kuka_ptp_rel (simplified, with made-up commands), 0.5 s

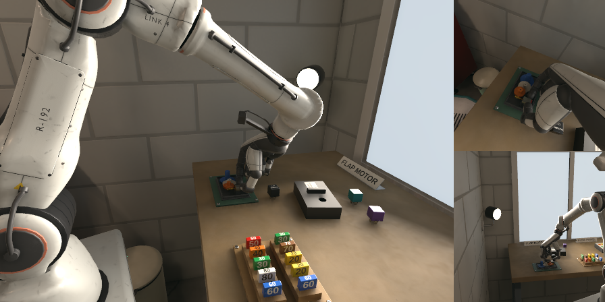R joints 5 18 104 12 84 -110, 514 90 22, -33 0 -94, 32 94 -11, 4, tips 25 48 155, 26 82 158, 9 64 89, -15 61 80, -31 60 72. Torso joints 385. Base. Camera 192 -420 370, 44 82 -36, 88 -48 -1

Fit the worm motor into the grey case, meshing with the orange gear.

GRIP(10.6)
SET_thumb({thumb_x -1.1, thumb_y -11.9, thumb_z 3.0})
SET_index({index_x -0.3, index_y 12.6, index_z 2.9})
SET_middle({middle_x 0.0, middle_y -1.0, middle_z 3.1})
SET_ring({ring_x -0.5, ring_y -0.8, ring_z 2.6})
SET_little({little_x -0.6, little_y -1.0, little_z 2.0})
